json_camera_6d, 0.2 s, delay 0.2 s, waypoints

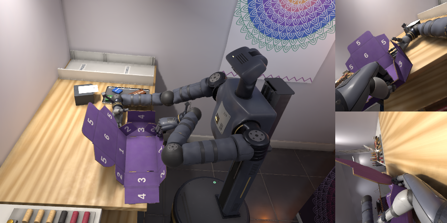R -244 42 1340, 61 14 -78, -45 87 -19, 96, tips 15 -12 123, 21 106 124, 4 107 125, -12 108 121, -28 104 102. L -37 111 1335, -35 69 64, 94 26 24, 0, tips 14 -39 123, 17 -51 124, 1 -51 125, -14 -49 122, -27 -50 109. Base. Camera 1834, 9 -78 -62
{"right": {"position": [-0.244, 0.042, 1.340], "rotation": [-0.654, -0.468, -0.594, -0.450, 0.872, -0.192], "gripper": 0.096, "thumb": [0.015, -0.012, 0.123], "index": [0.021, 0.106, 0.124], "middle": [0.004, 0.107, 0.125], "ring": [-0.012, 0.108, 0.121], "little": [-0.028, 0.104, 0.102]}, "left": {"position": [-0.037, 0.111, 1.335], "rotation": [-0.003, -0.680, 0.733, 0.936, 0.256, 0.241], "gripper": 0.000, "thumb": [0.014, -0.039, 0.123], "index": [0.017, -0.051, 0.124], "middle": [0.001, -0.051, 0.125], "ring": [-0.014, -0.049, 0.122], "little": [-0.027, -0.050, 0.109]}, "base": [0.000, 0.000, 0.000]}

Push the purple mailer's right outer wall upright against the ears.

{"right": {"position": [-0.229, 0.044, 1.347], "rotation": [-0.483, -0.575, -0.661, -0.515, 0.797, -0.317], "gripper": 0.096, "thumb": [0.015, -0.012, 0.123], "index": [0.021, 0.106, 0.124], "middle": [0.004, 0.106, 0.125], "ring": [-0.014, 0.105, 0.122], "little": [-0.028, 0.104, 0.102]}, "left": {"position": [-0.043, 0.109, 1.333], "rotation": [-0.019, -0.681, 0.732, 0.941, 0.235, 0.243], "gripper": 0.000, "thumb": [0.017, -0.069, 0.108], "index": [0.020, -0.036, 0.117], "middle": [0.005, -0.041, 0.120], "ring": [-0.012, -0.043, 0.119], "little": [-0.027, -0.050, 0.109]}, "base": [0.000, 0.000, 0.000]}
